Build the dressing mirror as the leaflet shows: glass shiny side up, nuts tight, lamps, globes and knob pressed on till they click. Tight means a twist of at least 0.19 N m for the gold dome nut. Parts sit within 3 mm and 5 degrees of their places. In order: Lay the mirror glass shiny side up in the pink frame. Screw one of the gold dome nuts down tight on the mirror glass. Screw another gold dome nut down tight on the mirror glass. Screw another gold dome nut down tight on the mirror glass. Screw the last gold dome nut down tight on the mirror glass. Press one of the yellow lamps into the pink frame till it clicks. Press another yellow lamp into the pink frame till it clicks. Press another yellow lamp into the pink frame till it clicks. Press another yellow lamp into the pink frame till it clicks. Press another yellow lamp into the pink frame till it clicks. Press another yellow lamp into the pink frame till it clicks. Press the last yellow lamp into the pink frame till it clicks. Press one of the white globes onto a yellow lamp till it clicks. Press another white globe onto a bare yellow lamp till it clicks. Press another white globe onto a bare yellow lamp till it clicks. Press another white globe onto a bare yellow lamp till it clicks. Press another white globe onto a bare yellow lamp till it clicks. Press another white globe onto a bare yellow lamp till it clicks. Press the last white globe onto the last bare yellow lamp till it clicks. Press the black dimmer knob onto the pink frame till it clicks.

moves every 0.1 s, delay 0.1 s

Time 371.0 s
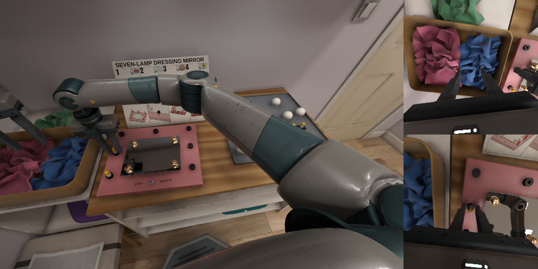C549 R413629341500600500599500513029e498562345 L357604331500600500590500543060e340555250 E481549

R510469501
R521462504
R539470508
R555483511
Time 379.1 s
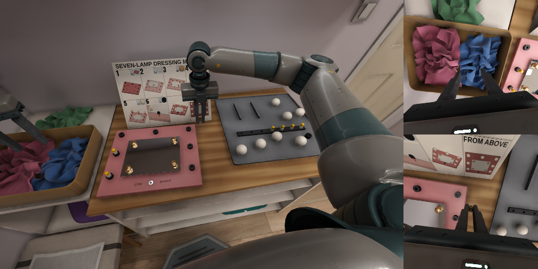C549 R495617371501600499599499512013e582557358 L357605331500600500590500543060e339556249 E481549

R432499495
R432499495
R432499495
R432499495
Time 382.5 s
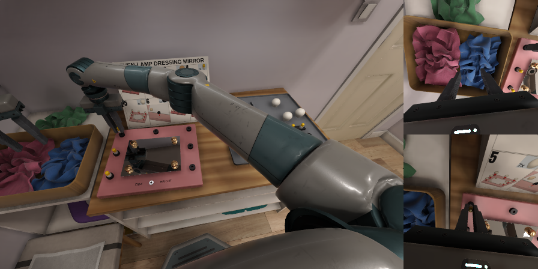C549 R410627366500600500599500512013e491558340 L358605331500600500590500543060e340556249 E481549

R502508499
R502508499
R502507499
R502506499
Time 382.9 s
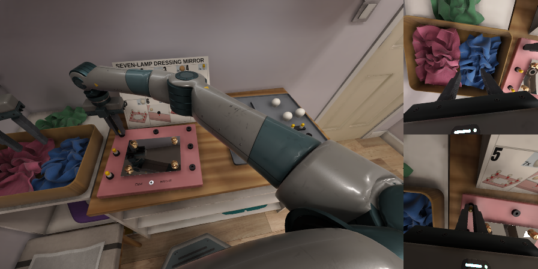C549 R410630366500600500599500512013e491560340 L358605331500600500590500543060e340556250 E481549

hold
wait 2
R502502499
R502500499
R502499499
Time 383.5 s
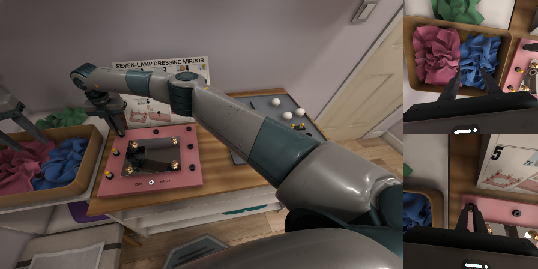C549 R410631367500600500599500512013e491560340 L357605331500600500590500543060e340556250 E481549

R502498499
R502497499
hold
hold
R502497499500499500516
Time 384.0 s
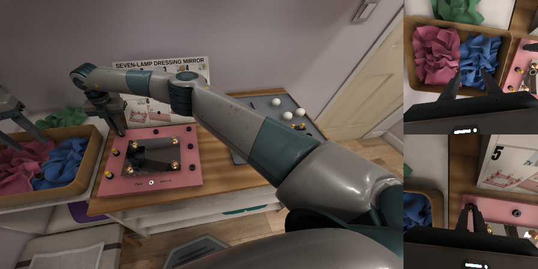C549 R410630366500600500599500512013e491560340 L358605331500600500590500543060e340556249 E481549

hold
hold
hold
hold
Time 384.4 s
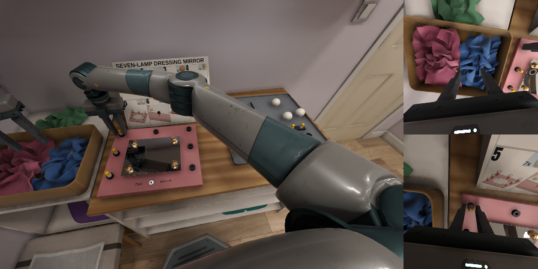C549 R410630366500600500599500513029e491560340 L358605331500600500590500543060e340556249 E481549

hold
R502491499
R503482499
R511469500
R522463501
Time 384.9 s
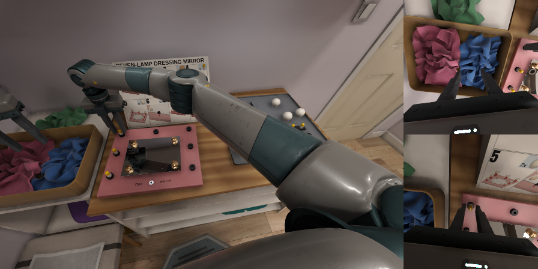C549 R410627366500600500599500513029e492559340 L358605331500600500590500543060e340556249 E481549

R540470502
R556483503
R566494503
R569498504
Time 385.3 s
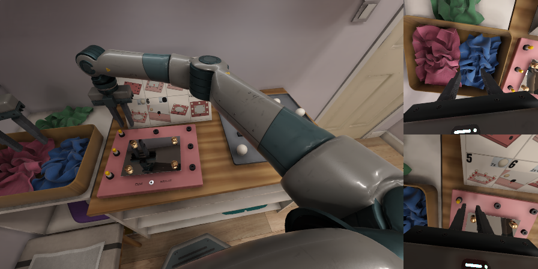C549 R424618367500600501599500513029e505554349 L358605331500600500590500543060e340556250 E481549

R570500503
R570500503e564508519
R570500503e566510514
R569500503e565509510
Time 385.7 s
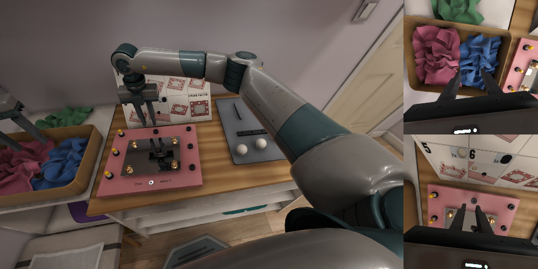C549 R448617369499600501599500513029e530555359 L357604330500600500590500543060e339555249 E481549

R569499504e563503507
R570501503e565504503
R570500504
R570499504
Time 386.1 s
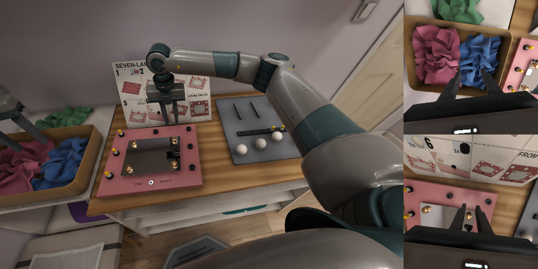C549 R471618370499600501599501513029e553558361 L357605330500600500590500543060e339556249 E481549

R570500503
R569500503
R568500503
R568500504
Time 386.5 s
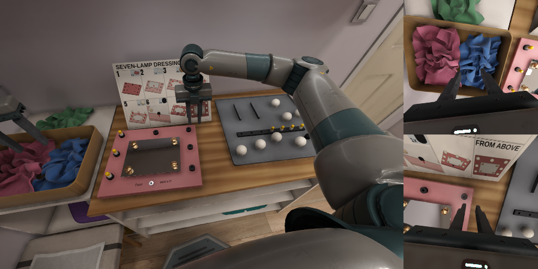C549 R495619371499600500599501513029e577559359 L357606330500600500590500543060e339556249 E481549

R569499504
R569499504
R569499503
R568500503
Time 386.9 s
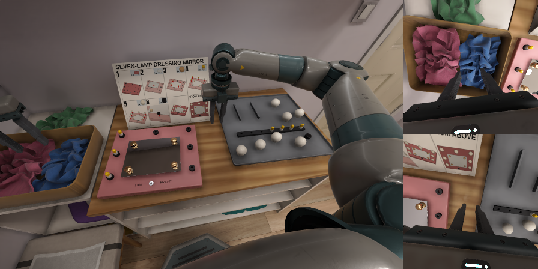C549 R519619373499600500599501513029e599559352 L357606331500600500590500543060e339556249 E481549

R568500503
R568499504
R568499504
R568499504
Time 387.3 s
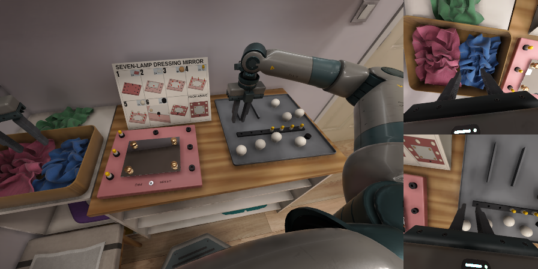C549 R543619374500600500599500513029e618558340 L357606331500600500590500543060e339556249 E481549

R568501503
R567503503
R564506503
R560509503
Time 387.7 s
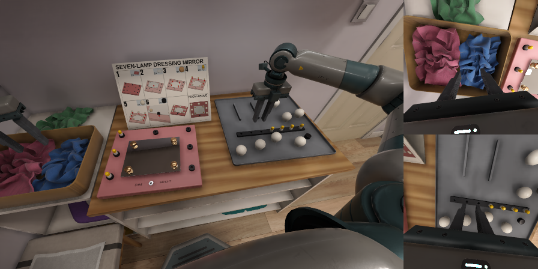C549 R566620376499600500599501513029e633557327 L357606331500600500590500543060e339556249 E481549

R549513503
R537516502
R523516501
R512513500
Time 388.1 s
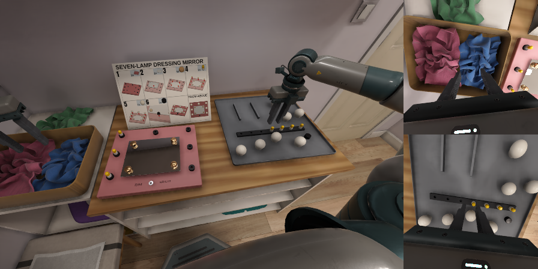C549 R583625377500600499599501513029e642556316 L357606331500600500590500543060e339556249 E481549

R505508499
hold
R500500499501501500500
hold
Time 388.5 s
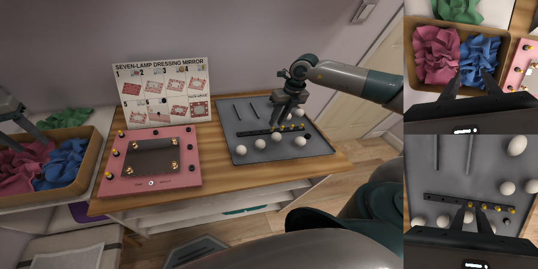C549 R585628377500600500599500513029e643557315 L357606331500600500590500543060e339556249 E481549

hold
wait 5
R498499499
hold
hold
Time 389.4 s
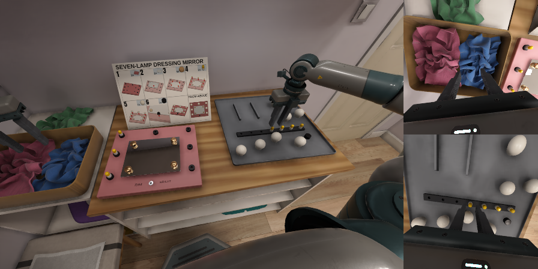C549 R585628377500600500599500512029e643557314 L357606331500600500590500543060e339556249 E481549

hold
hold
R499505499
R499512499
R499520499
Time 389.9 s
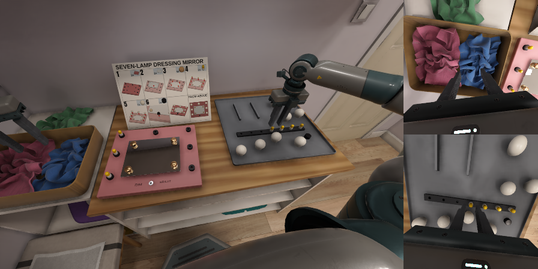C549 R584628377500600500599500512029e643557315 L357606331500600500590500543060e339556249 E481549

R499523500
R500520499
R500514499
R500507499
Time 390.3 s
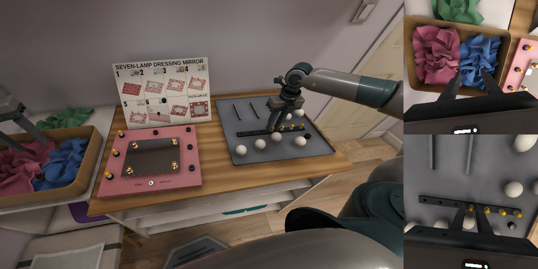C549 R584636377500600500599500512029e642559315 L357606331500600500590500543060e339556249 E481549

hold
hold
R500499499500500500471
hold
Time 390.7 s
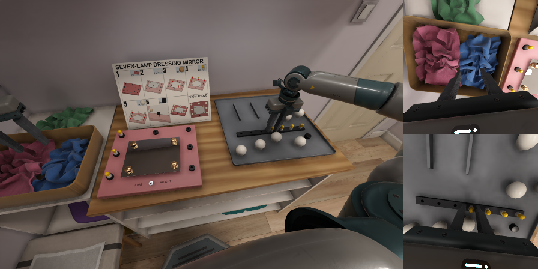C549 R584638377500600500599500512029e642559315 L357606331500600500590500543060e339556249 E481549

hold
hold
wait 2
R499491499
R499481499
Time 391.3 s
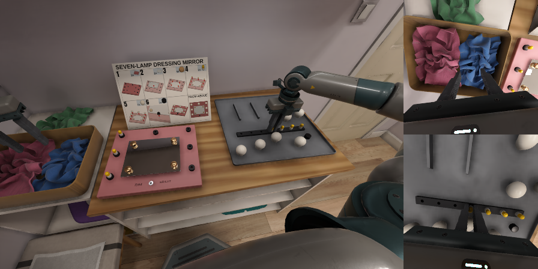C549 R584637377500600500599500512014e642559315 L357606331500600500590500543060e339556249 E481549

R496464499
R491451498
R475453497
R457464497
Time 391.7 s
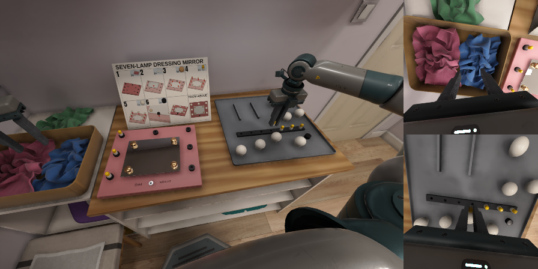C549 R582625377500600501599500512014e642557315 L357606331500600500590500543060e339556249 E481549

R441480496e469501538
R435491496
R432496496
R432498495
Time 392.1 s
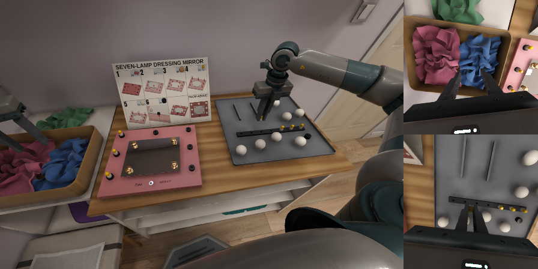C549 R562618376500600500599500512014e634557326 L357606331500600500590500543060e339556249 E481549

R432499495
R432499495
R432499495
R432499495e444505534
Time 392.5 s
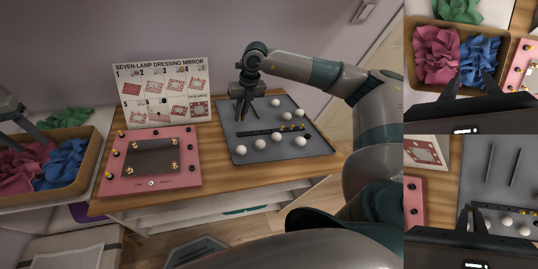C549 R538618375500600500599500512013e618560340 L357606331500600500590500543060e339556249 E481549

R432500495e440503532
R431499496e439502529
R432499496e439503525
R432499495e436501522
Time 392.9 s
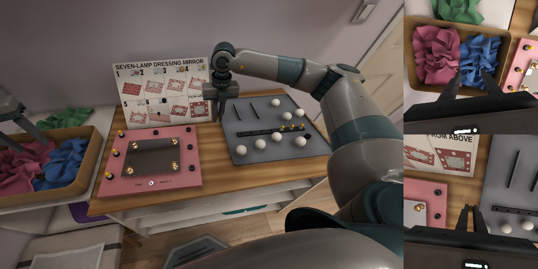C549 R514618374501600500599499512013e598561352 L357606331500600500590500543060e339556249 E481549

R433499495e437502518
R432499495
R432499496
R432499496
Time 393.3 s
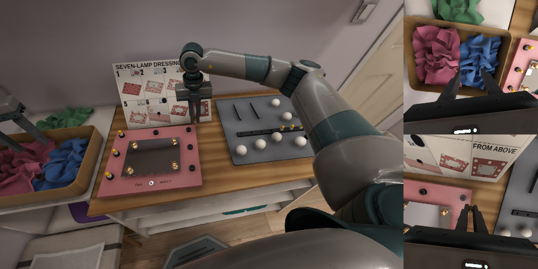C549 R490618373501600500599499512013e576561359 L357606331500600500590500543060e339556249 E481549

R433500496
R434502495
R436505495
R440509496
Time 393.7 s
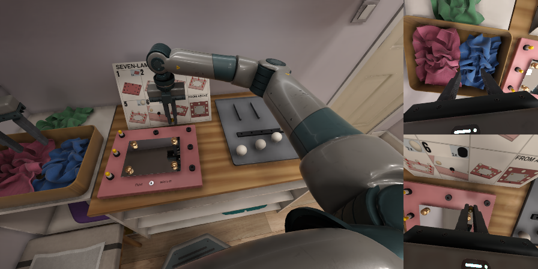C549 R466619372501600499599499512013e552561361 L357606330500600500590500543060e339556249 E481549

R450513497
R462515498
R478515498
R490513499
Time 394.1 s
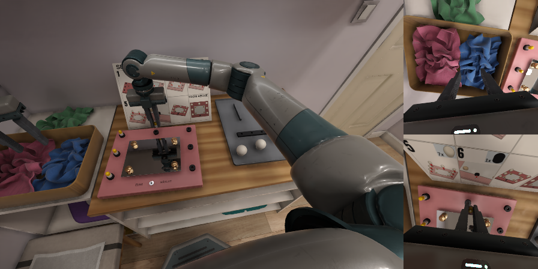C549 R449623371501600500599499512013e534562359 L357606330500600500590500543060e340556249 E481549

R497508499
R500503500
hold
hold
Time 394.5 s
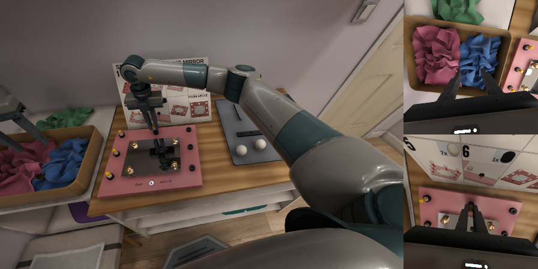C549 R447626371500600500599500512013e531564358 L357606331500600500590500543060e339556249 E481549

hold
hold
hold
R503499499
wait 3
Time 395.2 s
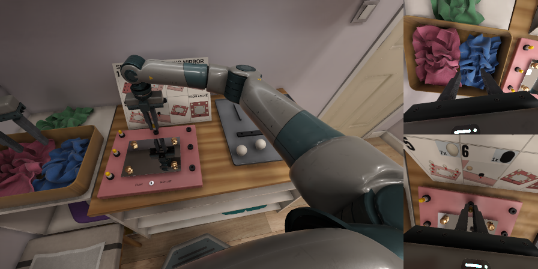C549 R447626371500600500599500512013e532564358 L357606330500600500590500543060e339556249 E481549

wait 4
R501503500
R501507500
R501509500
R501509499
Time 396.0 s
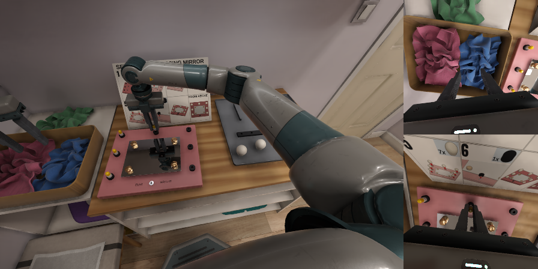C549 R447628371500600500599500512013e531565358 L357606330500600500590500543060e339556249 E481549

R501508499
R501507499
R501506500
R501505500
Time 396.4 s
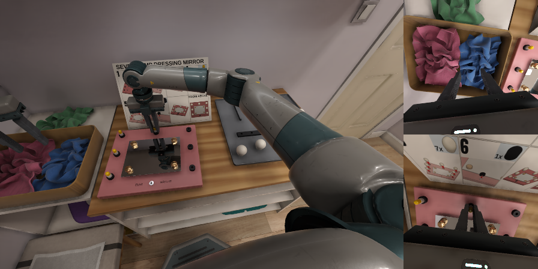C549 R447631371500600500599500512013e532567358 L357606331500600500590500543060e339556249 E481549

hold
R501503500
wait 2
R502500500
R502498500
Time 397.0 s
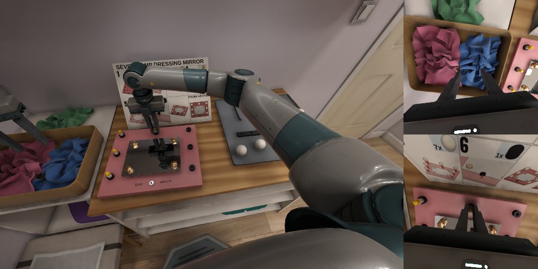C549 R447632371500600500599500512013e531567358 L357606331500600500590500543060e339556250 E481549

R502497500
hold
hold
R501497500500500500516
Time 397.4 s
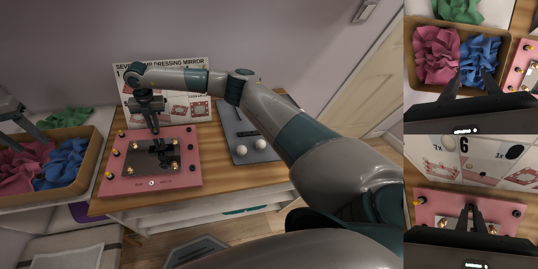C549 R447632371500600500599500512013e532567358 L357606331500600500590500543060e340556249 E481549

hold
hold
hold
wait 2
R501491499
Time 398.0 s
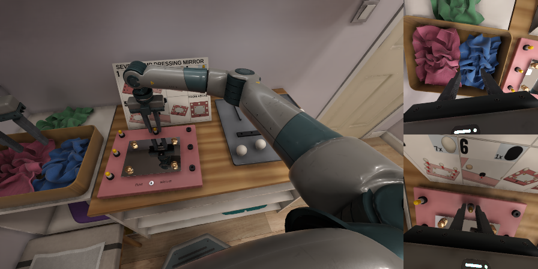C549 R447631371500600500599500512029e532567358 L357606331500600500590500543060e339556249 E481549

R503482499
R510469500
R521463500
R539470501
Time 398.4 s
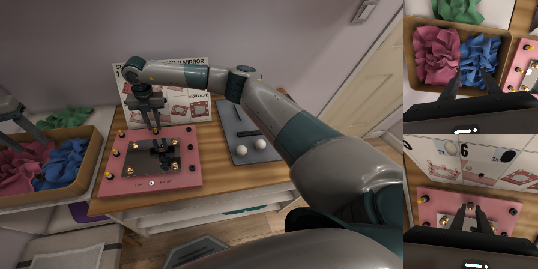C549 R448626371500600500599500512029e533564358 L357606330500600500590500543060e340556249 E481549

R555483502
R565494503
R568498504
R568500503
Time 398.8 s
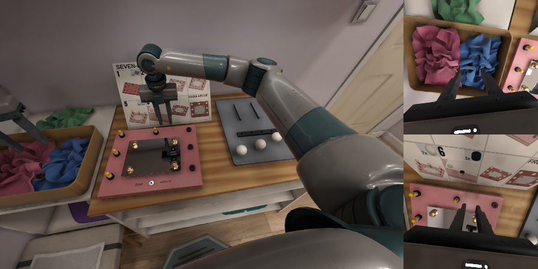C549 R464618372499600501599501512029e549561361 L357606331500600500590500543060e339556249 E481549

R568500503
R568500502
R568500503
R568499503
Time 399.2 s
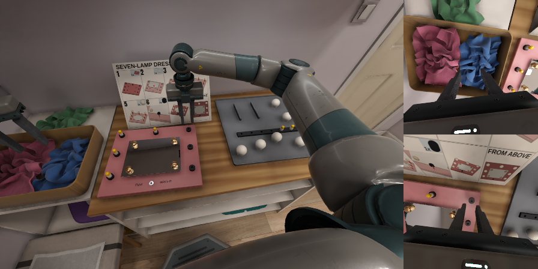C549 R488618373499600501599501512029e572561360 L357606330500600500590500543060e339556249 E481549

R568499503
R568499503
R568499503
R568500503
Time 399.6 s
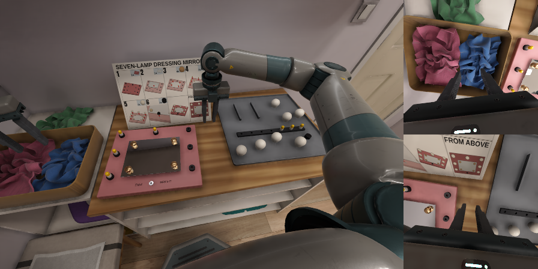C549 R511618374499600500599501512029e594561354 L357606330500600500590500543060e339556249 E481549

R568500503
R567499503
R567499503
R567499502
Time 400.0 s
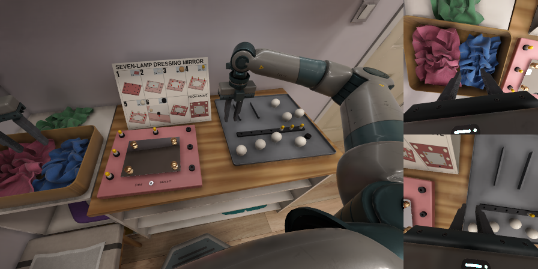C549 R535619376499600500599501512029e613560343 L357606331500600500590500543060e339556249 E481549

R567500502
R567499503
R567499504
R567501503
